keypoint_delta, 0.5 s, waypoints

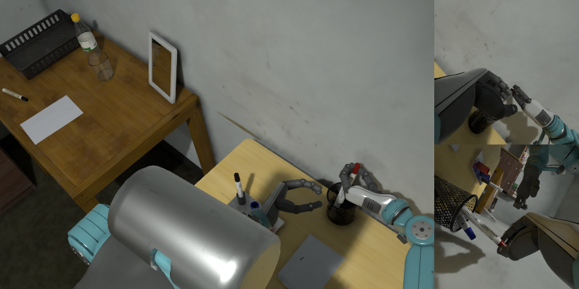R 209 916 598, 4 18 98, -98 -17 7, 9, tips 15 34 124, 20 59 125, 4 57 126. L 101 906 528, 99 0 -10, -10 0 -99, 24, tips 15 -27 124, 21 -66 125, 4 -67 126. Base. Camera 1836, -12 78 62, 99 16 0

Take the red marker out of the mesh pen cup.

R427464459548466490567475497t501513496i500492497m500495498 L500500500500500496500500505t500501500i500500500 B500500500
